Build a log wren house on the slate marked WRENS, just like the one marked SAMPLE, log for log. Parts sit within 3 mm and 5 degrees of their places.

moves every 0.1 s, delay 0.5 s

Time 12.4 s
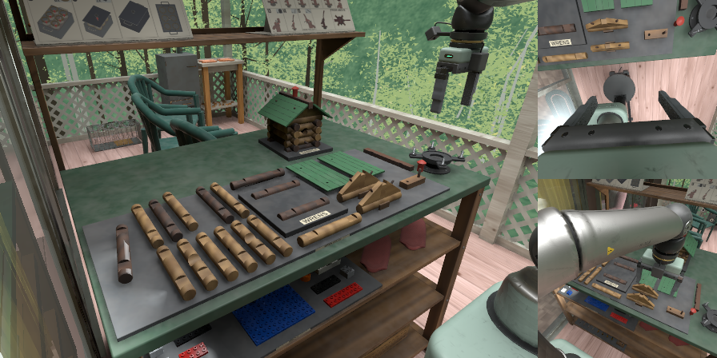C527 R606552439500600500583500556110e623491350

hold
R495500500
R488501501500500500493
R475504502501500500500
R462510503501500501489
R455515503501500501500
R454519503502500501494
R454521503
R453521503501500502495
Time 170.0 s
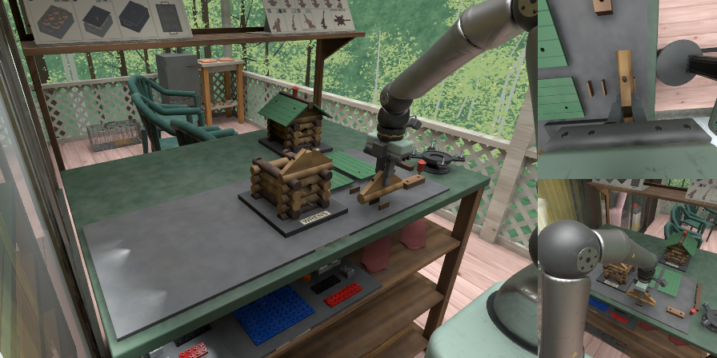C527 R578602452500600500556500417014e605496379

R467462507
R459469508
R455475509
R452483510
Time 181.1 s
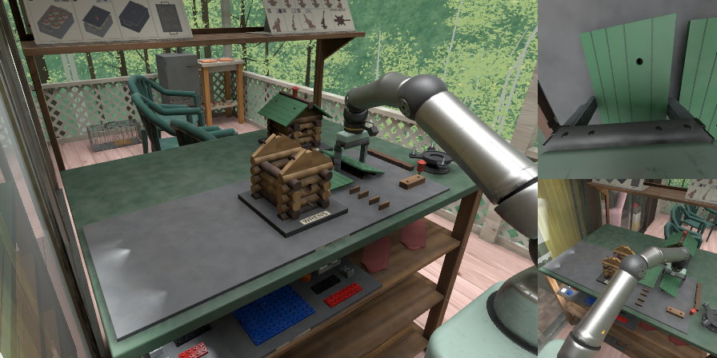C527 R572623517500600500417500445109e585543429

R483476483498483500500
R483484483498482499500
R483487483498482499500
R483487482498482500500
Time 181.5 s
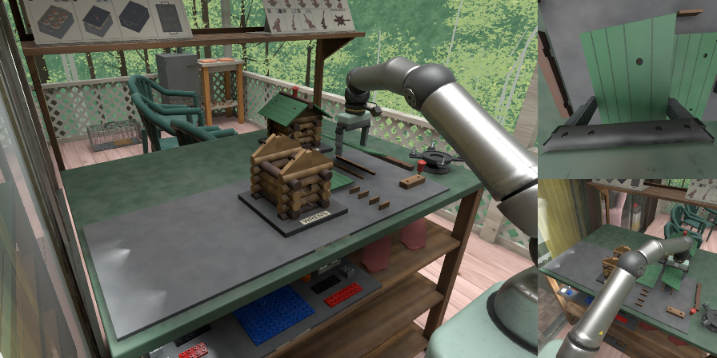C527 R569602513500600499424499435109e586536425

R483487482498482500500
R484487483498482499500
R483488483498482499500
R483488483497482500500
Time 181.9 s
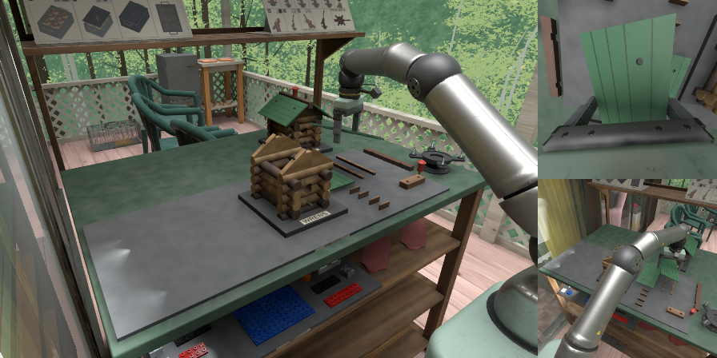C527 R562594507501600497441498419109e584531421

R483487482497482500500
R483487483498482500500
R483487483498482500500
R484487483498482499500
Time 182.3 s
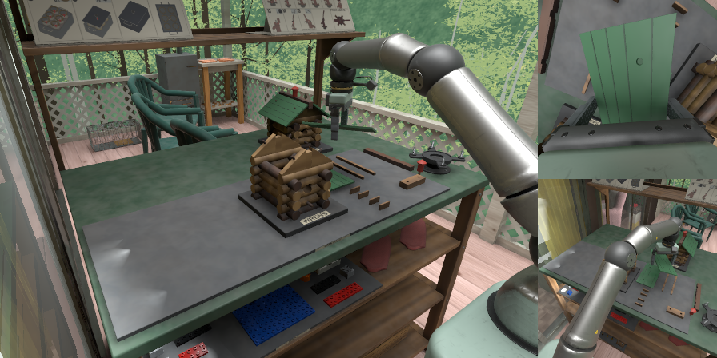C527 R555588499503600495466496406109e582527416

R483488483498482499500
R483488482498482500500
R484487483498483500500
R484487483498483500500
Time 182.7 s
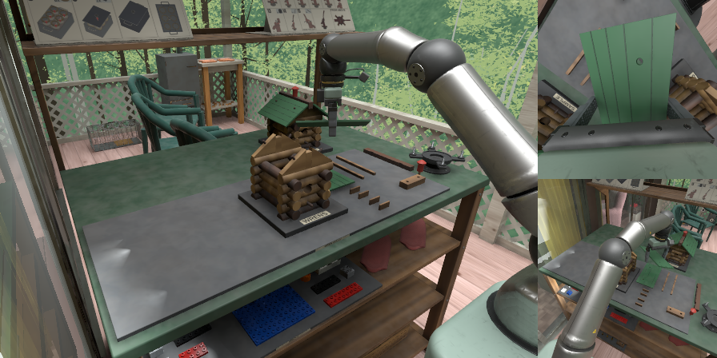C527 R547583491505600493494493400109e580525412

R483488483498482500500
R483487483498482499500
R483487483498482499500
R483488483498482500500
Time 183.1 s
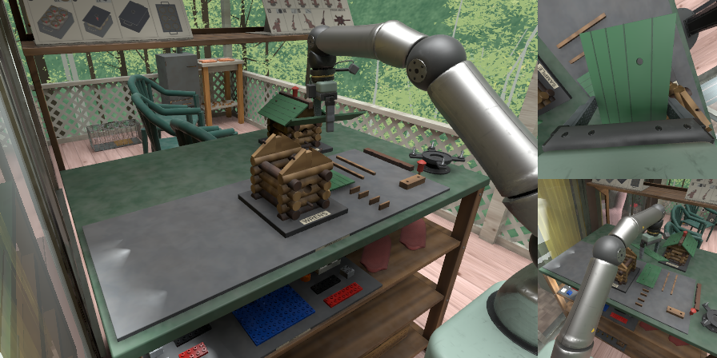C527 R539576483509599491525490404109e578523409

R483487483498482500500
R484487483498482500500
R483489484498482499500
R484490484498482499500
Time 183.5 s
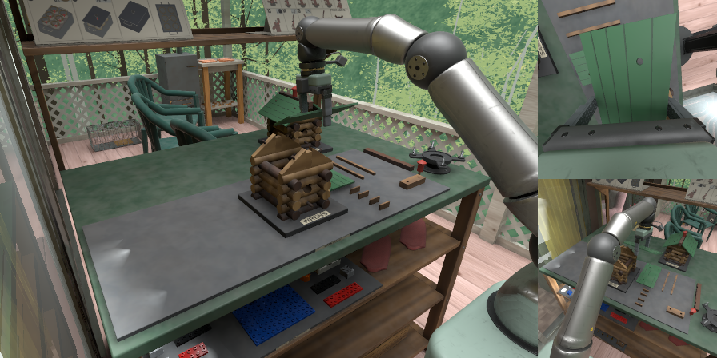C527 R531571475512599491550487415109e575522406

R484492484498482499500
R486493485498482500500
R486496485498482500500
R486498486499482499500
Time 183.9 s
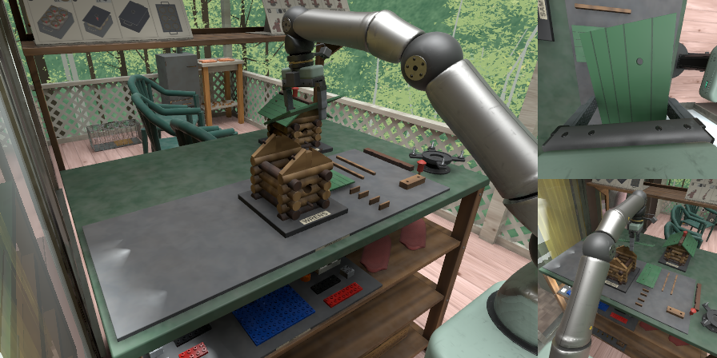C527 R524565468514599492572484432109e572523403

R487500486499482499500
R488502487499482499500
R488504487499482499500
R488507488499482499500
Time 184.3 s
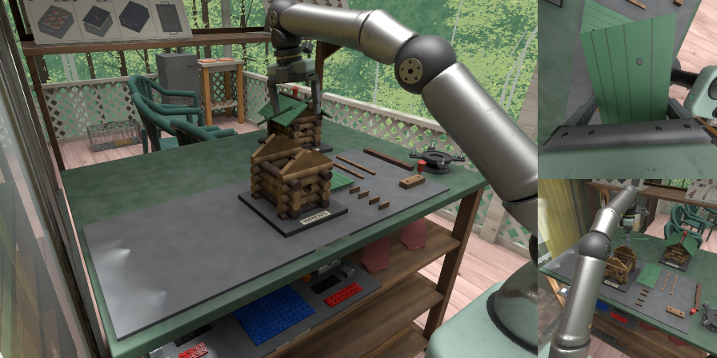C527 R517562461517598494588482456109e569523401

R490509489499483499500
R491511489500483499500
R491513489500482499500
R491515490500482499500
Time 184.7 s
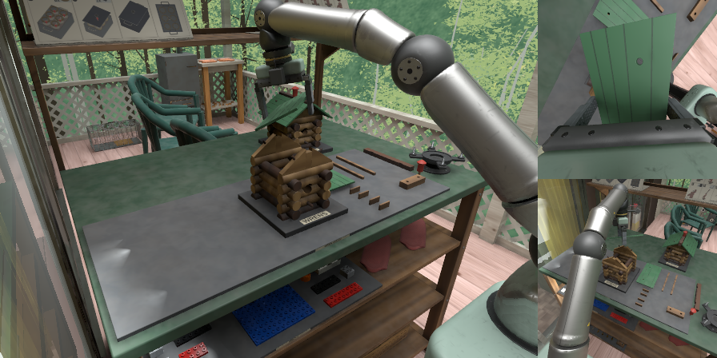C527 R512563456519598497596481479109e567523397

R492518491500482498500
R492520491500482498500
R493522492500482499500
R494522493500482499500
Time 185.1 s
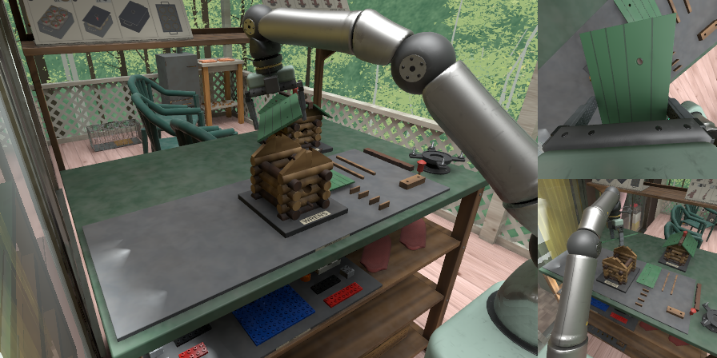C527 R508568451521598502598479506109e566521393

R494521492500483499500
R495517494500487499500
R497511497500492499500
R499505499
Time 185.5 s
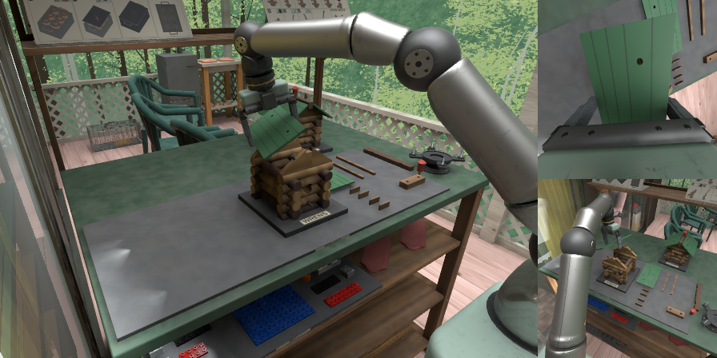C527 R504576447522597508592477533109e566519390

hold
hold
R500500500
hold
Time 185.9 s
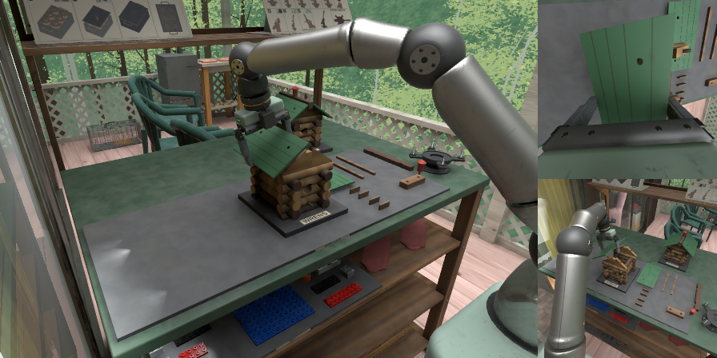C527 R502584444521597513582475552109e566518389

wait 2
R502504502501500500500
R505508504502499500500
R505508504
R503506502
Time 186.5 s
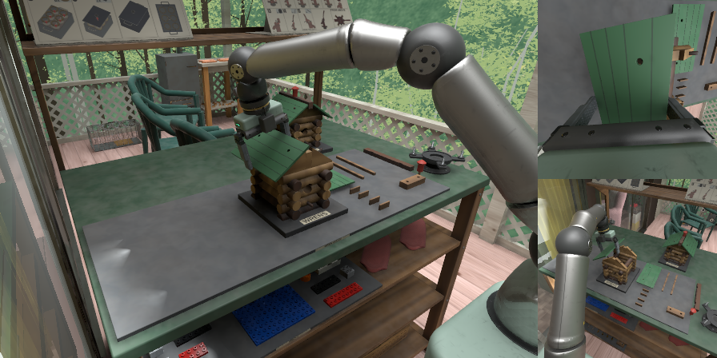C527 R502585444521597513581475553109e566518388

R501503501
hold
R500499500500500500497
R500500500500500500497
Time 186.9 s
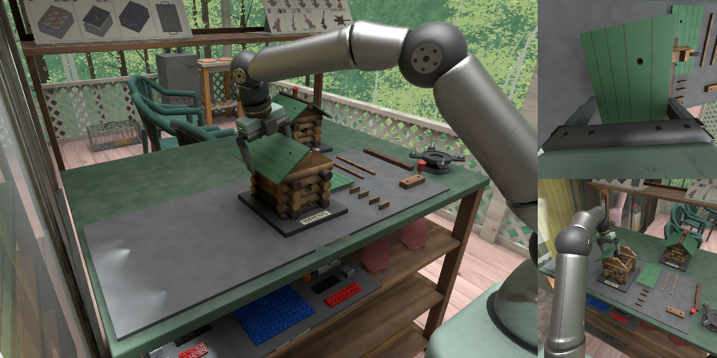C527 R503588445521597515580474554109e567518388

hold
hold
R500499500500500500497
hold
hold
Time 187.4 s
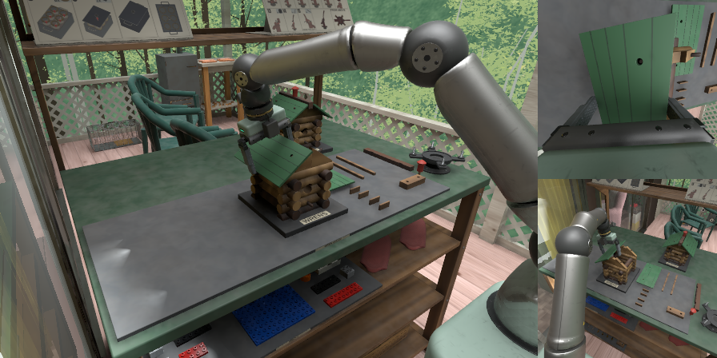C527 R504589445521597515580474554109e567517388

hold
R501502500
R502504501
R503504502500500500510
R502503502
R501502501
hold
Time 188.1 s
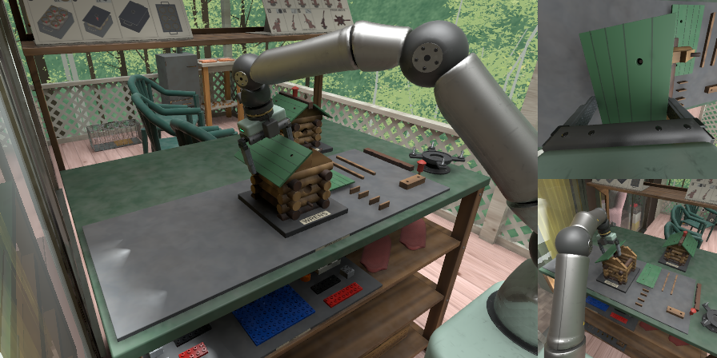C527 R504589445521597515580474554109e567517388

hold
R500500500
hold
hold
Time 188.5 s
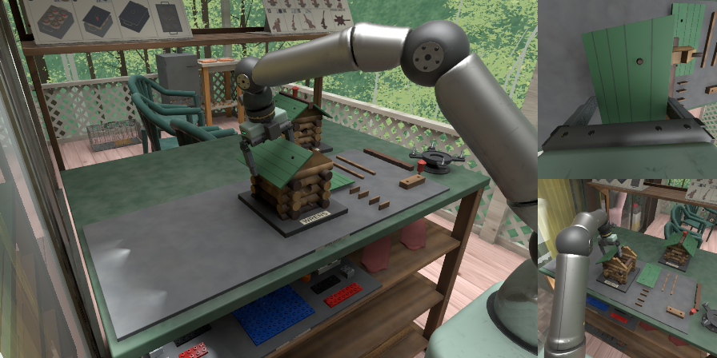C527 R505590446521597515580474554110e567517389

R500501500499500501500
R500501500498500503500
R499502500497500505500
R499503499496500506500
R500503500497500505500
R500502500498500504500
hold
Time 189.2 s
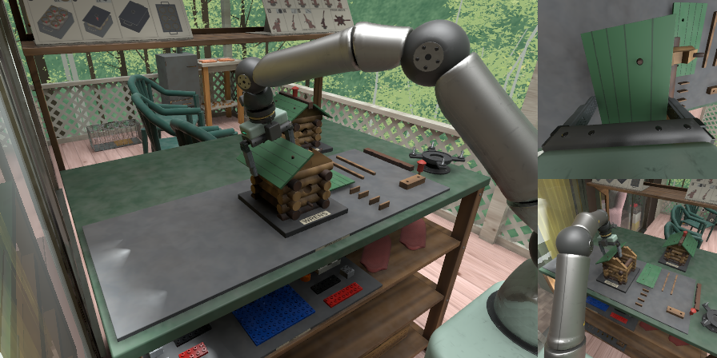C527 R505591446519597514581477554110e568517389

hold
hold
R499492499
R499481499
